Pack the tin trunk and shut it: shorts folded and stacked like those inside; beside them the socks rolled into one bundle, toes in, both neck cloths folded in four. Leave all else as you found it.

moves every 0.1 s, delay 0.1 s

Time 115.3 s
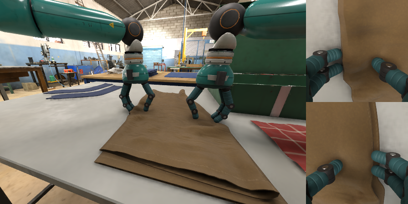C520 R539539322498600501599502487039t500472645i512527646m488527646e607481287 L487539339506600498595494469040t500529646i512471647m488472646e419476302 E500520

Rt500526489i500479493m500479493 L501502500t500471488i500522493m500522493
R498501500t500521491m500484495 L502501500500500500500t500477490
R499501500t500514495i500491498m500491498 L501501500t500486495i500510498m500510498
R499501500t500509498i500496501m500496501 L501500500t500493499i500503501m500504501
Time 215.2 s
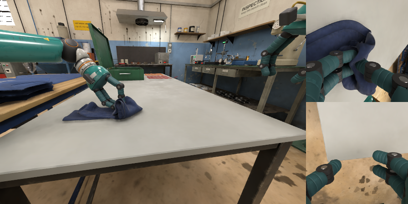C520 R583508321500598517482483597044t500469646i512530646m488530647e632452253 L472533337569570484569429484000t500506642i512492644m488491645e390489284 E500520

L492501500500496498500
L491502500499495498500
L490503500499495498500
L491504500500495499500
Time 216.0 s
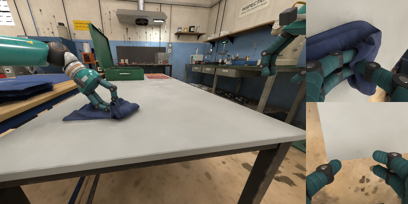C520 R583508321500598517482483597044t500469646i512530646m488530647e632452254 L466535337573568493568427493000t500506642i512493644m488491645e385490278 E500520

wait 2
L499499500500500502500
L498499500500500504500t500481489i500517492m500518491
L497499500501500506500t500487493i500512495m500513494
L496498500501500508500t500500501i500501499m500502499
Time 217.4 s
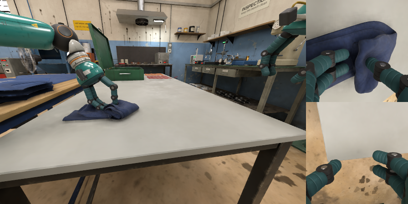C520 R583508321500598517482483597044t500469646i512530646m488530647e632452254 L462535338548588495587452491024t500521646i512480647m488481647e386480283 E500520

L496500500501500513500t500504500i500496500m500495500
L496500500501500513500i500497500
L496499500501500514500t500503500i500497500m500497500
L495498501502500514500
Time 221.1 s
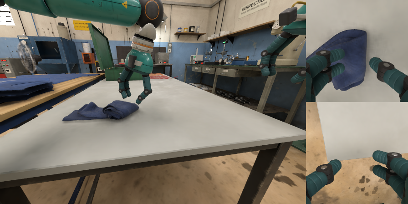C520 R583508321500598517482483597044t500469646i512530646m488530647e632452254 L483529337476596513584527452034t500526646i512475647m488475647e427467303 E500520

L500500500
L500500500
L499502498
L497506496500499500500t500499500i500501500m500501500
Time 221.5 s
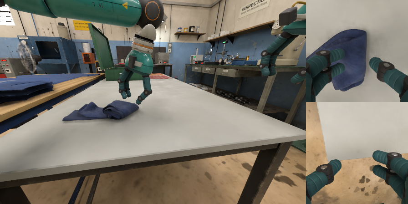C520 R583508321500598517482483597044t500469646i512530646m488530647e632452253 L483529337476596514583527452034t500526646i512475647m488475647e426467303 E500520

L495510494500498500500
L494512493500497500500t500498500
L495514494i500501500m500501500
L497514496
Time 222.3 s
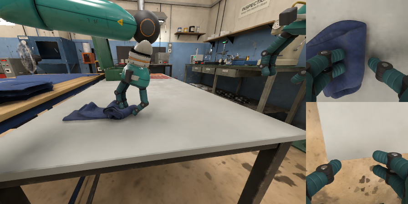C520 R583508321500598517482483597044t500469646i512530646m488530647e632452254 L480538333476596513585527455031t500524646i512476647m488476647e424472303 E500520

hold
Li500501500m500501500
Lt500499500m500502500
Lt500497499i500502499m500502499
L499500501501500501500t500498500i500501500m500501500
L498500501501500502500t500497500i500502500m500502500
L498500501501500502500t500491497i500506498m500507498
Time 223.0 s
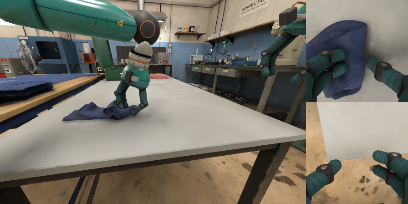C520 R583508321500598517482483597044t500469646i512530646m488530647e632452254 L480538333475596513585529455027t500522645i512478646m488478646e424472303 E500520

L498500501501499502500t500496500i500504500m500505500
L498500501502500503500i500503501
L498500501t500499501i500502501m500503501
L498499501501500502500t500497500i500504500m500504500
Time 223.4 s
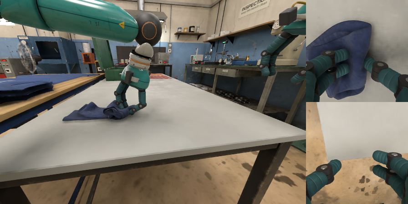C520 R583508321500598517482483597044t500469646i512530646m488530647e632452254 L479538334471595515583533456018t500517645i512482646m488483646e425472303 E500520

L497499502t500496500i500505500m500505500
L497500502t500496500m500505500
L497500501t500496500i500504500m500505500
L498499501t500495500i500505500m500505500
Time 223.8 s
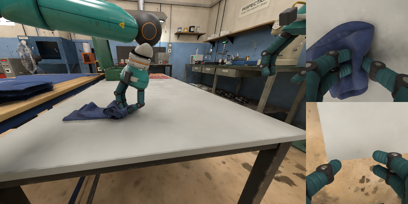C520 R583508321500598517482483597044t500469646i512530646m488530647e632452254 L478538334470594516583534456010t500514645i512486647m488487647e425471303 E500520

L498499501t500495500i500505500m500505500
L498500501t500494500i500505500m500506500
Lt500493499i500506499m500506499
Lt500498499i500507499m500508499
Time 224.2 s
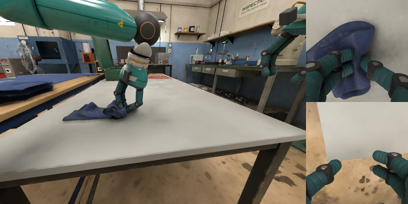C520 R583508321500598517482483597044t500469646i512530646m488530647e632452254 L477537335470594516583534456005t500512647i512489648m488490648e424471303 E500520

Li500507499m500504499
Li500508499
Li500508498
Lt500495498i500506498m500504498
L500500500t500484493i500512494m500513494
Lt500473486i500520490m500521490
Lt500467480i500525485m500526486
hold
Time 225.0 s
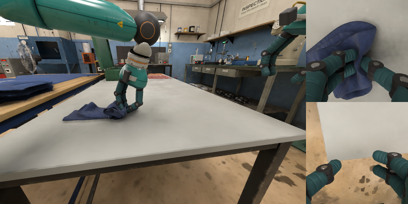C520 R583508321500598517482483597044t500469646i512530646m488530647e632452254 L477537335470594516583534456002t500512646i512493648m488493647e424471303 E500520

hold
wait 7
L499498500499499497500
L497495500497497494500
L495491501495495490500
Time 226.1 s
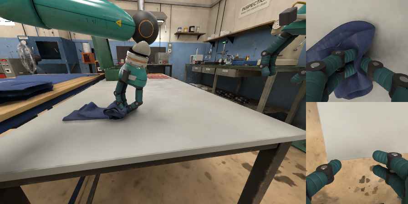C520 R583508321500598517482483597044t500469646i512530646m488530647e631452254 L477537335472595514585531457001t500512646i512493647m488494647e423471303 E500520

L494489500494494487500
L492488500494493485500
L492490500495493486500
L491491501495492486500
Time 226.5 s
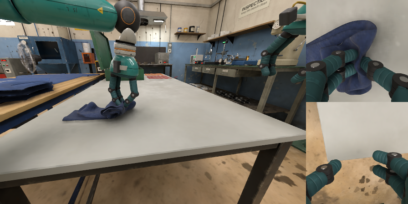C520 R583508321500598517482483597044t500469646i512530646m488530647e632452253 L474532335490599505592511463001t500512646i512494647m488494647e414470300 E500520

L490492500495492486500
L489492500496491485500
L490493500496491485500
L489494500496491486500
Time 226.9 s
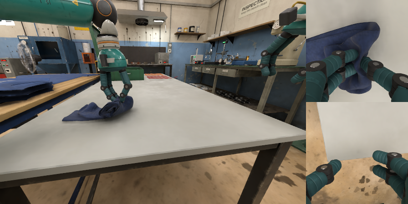C520 R583508321500598517482483597044t500469646i512530646m488530647e632452253 L471528335511599498596489476001t500512646i512494647m488494647e403471295 E500520

L489496500497491486500
L488498500498491486500
L487500499499491486500
L486501499499490486500
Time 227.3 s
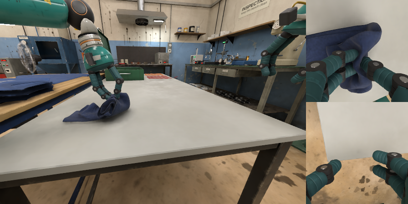C520 R583508321500598517482483597044t500469646i512530646m488530647e632452253 L466527335532595497594468489001t500512646i512494647m488494647e392474288 E500520

L486501499499490487500i500524487
L489500499499492489500
L492500500499494492500
L496501500500497496500
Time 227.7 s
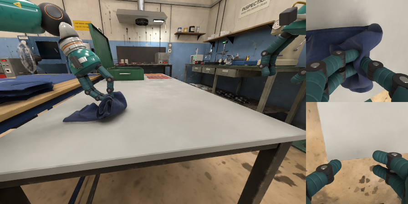C520 R583508321500598517482483597044t500469646i512530646m488530647e632452253 L461527334548588501588452502000t500512646i512494647m488495647e383476280 E500520

hold
hold
hold
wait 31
L496501500500498497500
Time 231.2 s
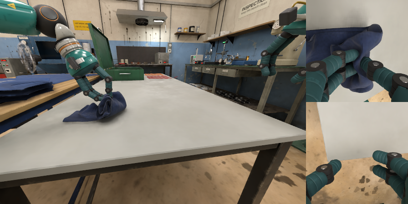C520 R583508321500598517482483597044t500469646i512530646m488530647e632452253 L461527334550587502587450503000t500512646i512494647m488495647e381476278 E500520

L492502499500497495500
L488504499501495492500e486499484
Re499496500 L486505499501494490500
L483507499501494489500
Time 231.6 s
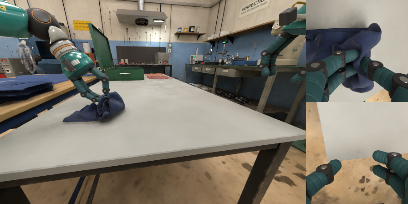C520 R583508321500598517482483597044t500469646i512530646m488530647e632452253 L458527334556583505583444506000t500512646i512494647m488495647e377476274 E500520

L483509499501494490500
L484512498501494491500
L486512498502495492500
L489510499502496494500
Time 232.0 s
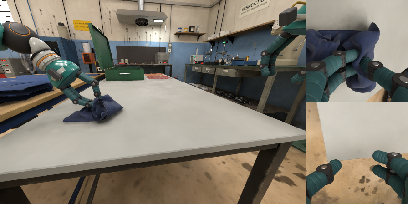C520 R583508321500598517482483597044t500469646i512530646m488530647e631451253 L451531334566574511573433513000t500512646i512495647m488495647e371478265 E500520

L492508499501497496500
L495504500
hold
hold
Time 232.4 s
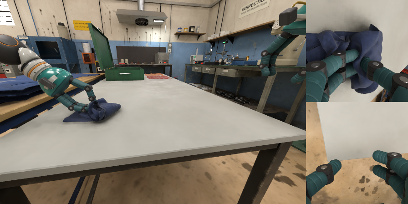C520 R583508321500598517482483597044t500469646i512530646m488530647e631451253 L447534334570569516568428515000t500512646i512495647m488495647e369480261 E500520

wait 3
L501500499
hold
L501501500
hold
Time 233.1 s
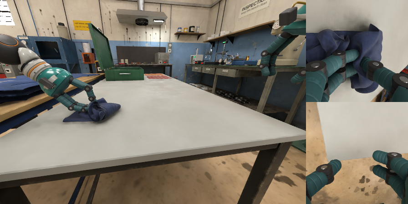C520 R583508321500598517482483597044t500469646i512530646m488530647e631451253 L448534333570569516568428515000t500512646i512495647m488495647e369480261 E500520

hold
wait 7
L499500500499500501500t500470482i500522488m500522488
L498500500499500503500t500479489i500513493m500513493
L497501500499500505500t500494497i500500498m500500498
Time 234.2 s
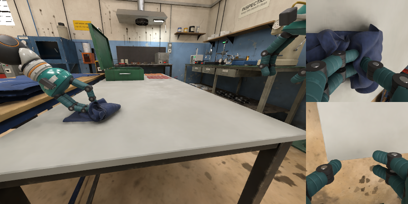C520 R583508321500598517482483597044t500469646i512530646m488530647e631451253 L448534333570570515568429515000t500512646i512495647m488495647e369480261 E500520

L497501499498500507500t500500499i500494500m500494500
L497501499498500508500t500504499i500491500m500491500
L497501499498500508500
L496501500499500508500t500507500i500492500m500491500
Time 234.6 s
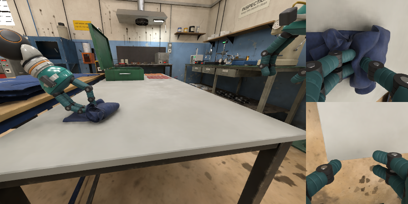C520 R583508321500598517482483597044t500469646i512530646m488530647e631451253 L446535333563577513575436516007t500513645i512489647m488489647e370478263 E500520

L496501499498500509500t500506500i500496500m500495500
L496500499497500511500t500505500i500495500m500496500
L497500499497500513500t500504500i500494500m500496500
L496500499497500513500t500503500i500492500m500496500
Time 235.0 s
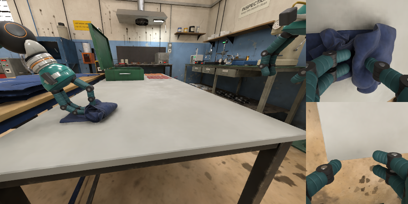C520 R583508321500598517482483597044t500469646i512530646m488530647e631451253 L444535333552585511583447518020t500520645i512483646m488482647e371475266 E500520

L496500499497500513500t500504500i500492500m500495500
L496500499497500514500t500504500i500492500
L496500499497500514500t500504500i500493501m500497500
L496498500497500515500t500504500m500498500
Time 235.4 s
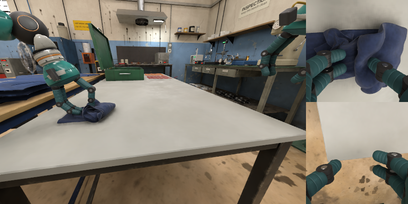C520 R583508321500598517482483597044t500469646i512530646m488530647e631451253 L442536332534594507592465520031t500524645i512475646m488477647e375473271 E500520

L497493500497501515500i500499501
L499483501497503514500i500503500
L503475501497504513500
L508473502498505513500t500499500
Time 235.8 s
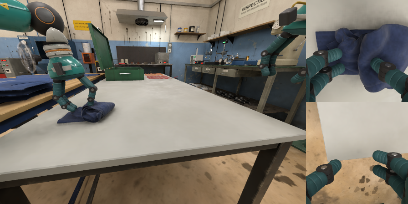C520 R583508321500599517482483597044t500469646i512530646m488530647e631451253 L440532332513599503597486519037t500528645i512472647m488475647e380471278 E500520

L513476504498505512500t500497500i500502500
L521483506498505511500t500496499i500503499m500503499
L526490506499505510500t500498500i500502500m500501500
L524494506499504508500t500498500i500503500m500503500
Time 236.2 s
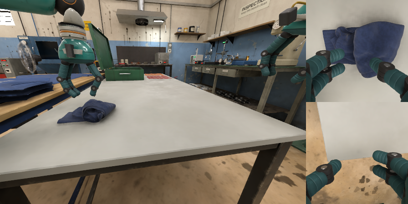C520 R583508321500598517482483597044t500469646i512530646m488530647e631451253 L446523334495600499599505512033t500526645i512475647m488476646e390467287 E500520

L518496504499503506500t500501500i500499500m500499500e522495514
L509498502t500500501i500499500m500499500
L503500501i500499500
L500500500500500500500
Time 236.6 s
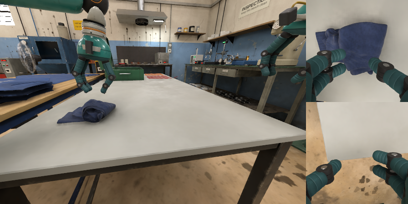C520 R583508321500598517482483597044t500469646i512530646m488530647e631451253 L453521335486599499599514507032t500525645i512476646m488476646e399465294 E500520

L500500500
L501500500
L504503500500501502500
L509507499500502505500
L515511499500504507500
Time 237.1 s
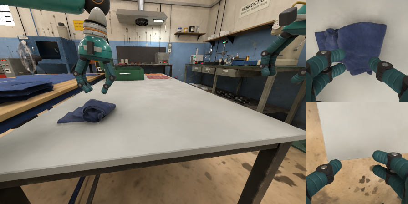C520 R583508321500598517482483597044t500469646i512530646m488530647e631451253 L454521335485599499599515507032t500525646i512476646m488476646e401466294 E500520

L519514498500505508500e525499512
L516517499500503507500e523496510
L510519499500502505500e517501507
L504518499
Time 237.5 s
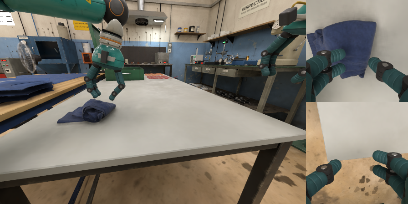C520 R583508321500599517482483597044t500469646i512530646m488530647e631451253 L460527335475597500597525501032t500525646i512476646m488476646e410466299 E500520

L501515499
L500509501
L500508500500500500500
L500509500
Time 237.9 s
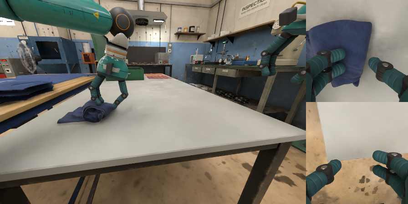C520 R583508321500599517482483597044t500469646i512530646m488530647e631451253 L462533335473596500596527500032t500525646i512476646m488476646e412468299 E500520

L500511500
L500509500
L500507500
hold
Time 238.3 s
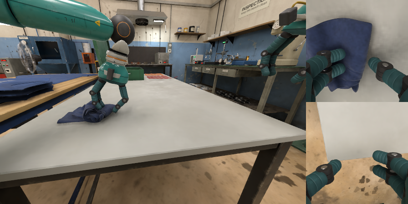C520 R583508321500598517482483597044t500469646i512530646m488530647e631451253 L462537335473596500596527500032t500525646i512476646m488476646e412470300 E500520

hold
hold
L499502500500500501500t500497499i500501500m500501500
Lt500493498i500505499m500504499
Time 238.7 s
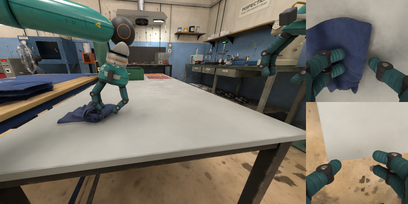C520 R583508321500598517482483597044t500469646i512530646m488530647e631451253 L462538335472596500596528500032t500525646i512476646m488476646e412471300 E500520

L498501500500500502500t500498499i500501500m500501500
L497501500500500502500t500492498i500507499m500506499
L497501500500500503500t500499501i500502501m500502501
L497500500500500503500t500498501i500504501m500503501
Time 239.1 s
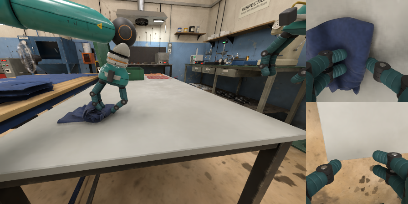C520 R583508321500598517482483597044t500469646i512530646m488530647e631451253 L461538335469595500595531500022t500518644i512479646m488479646e413471300 E500520

L497500500500500502500t500498501i500504501m500503501
L497500500500500502500t500496500i500505500m500504500
L496500500t500496500i500505500m500504500
L496500500t500496500i500505500m500504500
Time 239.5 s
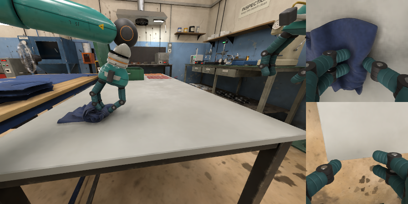C520 R583508321500598517482483597044t500469646i512530646m488530647e631451253 L460538334466594500594534500016t500516645i512484647m488483646e414470300 E500520

L496500500t500496500i500505500m500504500
L496500500t500495500i500506500m500504500
Lt500495500i500506500m500504501
L497501500t500494500i500506500m500504501
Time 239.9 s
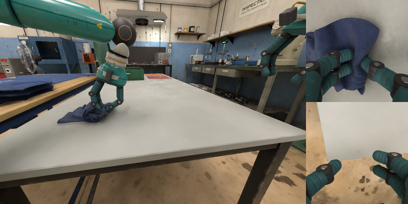C520 R583508321500598517482483597044t500469646i512530646m488530647e631451253 L458537334466594500594534500008t500513646i512488647m488486646e413470300 E500520

L498501500t500494499i500507499m500505500
Lt500498499i500508499m500507499
Li500508499m500508499
Li500503499
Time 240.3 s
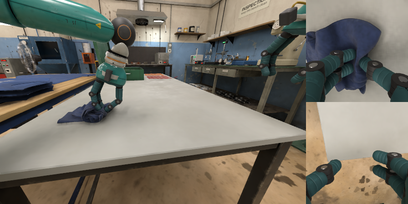C520 R583508321500598517482483597044t500469646i512530646m488530647e631451253 L458537334466594500594534500005t500512647i512491648m488489648e413470300 E500520

Lm500508499
Lt500492497i500508497m500506497
Lt500481491i500517493m500515493
Lt500471483i500525487m500522487
Lt500469480i500526485m500525486
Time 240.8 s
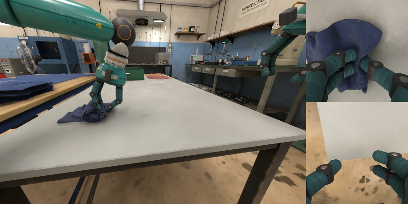C520 R583508321500598517482483597044t500469646i512530646m488530647e631451253 L458537335466594500594534500001t500511646i512494648m488493647e413470300 E500520

Lt500471482m500523487
Lm500522488
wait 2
L499500500500500498500
L497497500500499494500
L495493500500499490500
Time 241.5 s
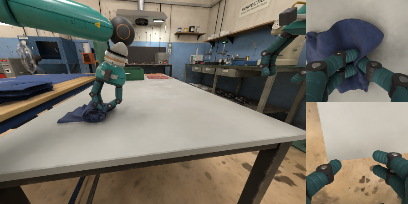C520 R583508321500598517482483597044t500469646i512530646m488530647e631451253 L458537334468595500595532500000t500509645i512495647m488494646e412470300 E500520

L493490499500499486500
L492489499500499484500
L491489500500499484500
L491489500500499484500
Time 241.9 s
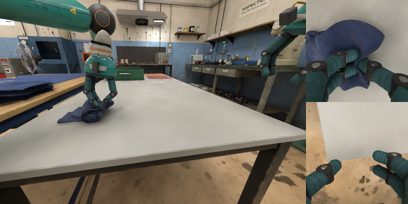C520 R583508321500598517482483597044t500469646i512530646m488530647e631451253 L456532334488599500599512502000t500509645i512495647m488495646e402468295 E500520

L490490499500498484500
L488491499500498483500
L487492500501499483500
L487493500501498484500
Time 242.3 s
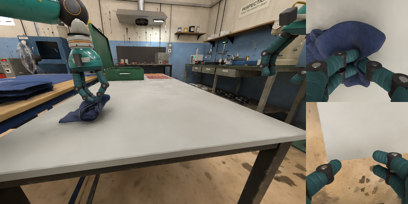C520 R583508321500598517482483597044t500469646i512530646m488530647e631451253 L451528334512599500599488504000t500509645i512495647m488495646e389468286 E500520

L486495499501498484500
L484497499501498484500
L483499499501497484500
L484500499501497486500
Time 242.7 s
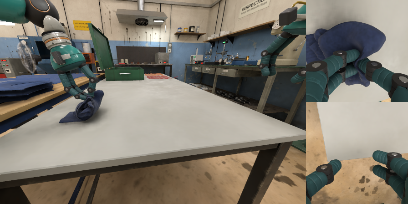C520 R583508321500598517482483597044t500469646i512530646m488530647e631451253 L445526334535594503594465507000t500509645i512496647m488495646e378468276 E500520

L488500500501497490500
L493500500500498494500
L497500500500500497500
hold
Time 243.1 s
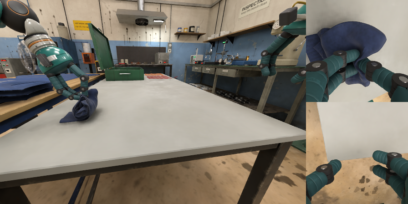C520 R583508321500598517482483597044t500469646i512530646m488530647e631451253 L441526334546588505588453510000t500509645i512496647m488495646e373469269 E500520

hold
hold
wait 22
L496502499500498497500
L490504499501497493500
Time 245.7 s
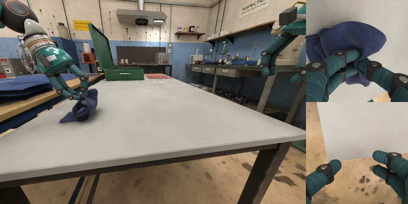C520 R583508321500598517482483597044t500469646i512530646m488530647e631451253 L441526334547588505587452510000t500509645i512496647m488495646e373469269 E500520

L484507498502496490500
L481510498502495488500
L480512498502495489500
L482514498502496491500
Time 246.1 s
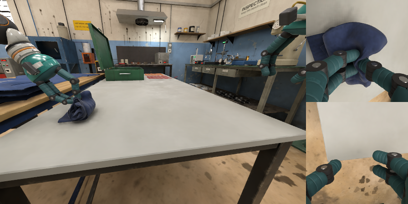C520 R583508321500598517482483597044t500469646i512530646m488530647e631451253 L434529333559580510579440514000t500509645i512496647m488495646e368470262 E500520

L487513499501497494500
L491510499501498496500
L495505500
hold
